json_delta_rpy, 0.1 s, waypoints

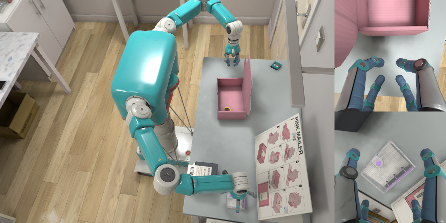R 517 -464 864, 6 5 -100, 100 4 6, 126, tips 0 -73 123, 73 0 123, 0 73 123, -73 0 123. L 416 270 920, 3 -26 -96, -62 -76 19, 34, tips 0 24 123, 23 0 123, 0 -24 123, -24 0 123. Base. Camera 425 -821 2160, -21 49 -85, 97 21 -12

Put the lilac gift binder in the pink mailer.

{"right": {"position": {"x": -4.0, "y": 0.1, "z": -24.1}, "thumb": {"thumb_x": 0.0, "thumb_y": 0.2, "thumb_z": -0.7}, "index": {"index_x": -0.1, "index_y": 0.0, "index_z": 0.1}, "middle": {"middle_x": 0.0, "middle_y": -0.4, "middle_z": -0.4}, "ring": {"ring_x": 0.4, "ring_y": 0.0, "ring_z": -0.4}}, "left": {"position": {"x": -0.2, "y": -1.2, "z": -0.6}, "rotation": {"roll": 0.1, "pitch": -0.3, "yaw": 0.0}, "index": {"index_x": 0.3, "index_y": 0.0, "index_z": 0.1}, "middle": {"middle_x": 0.0, "middle_y": -0.3, "middle_z": 0.1}, "ring": {"ring_x": -0.1, "ring_y": 0.0, "ring_z": 0.2}}, "base": {"forward": -0.8, "left": 0.0, "turn_left": 0.0}}
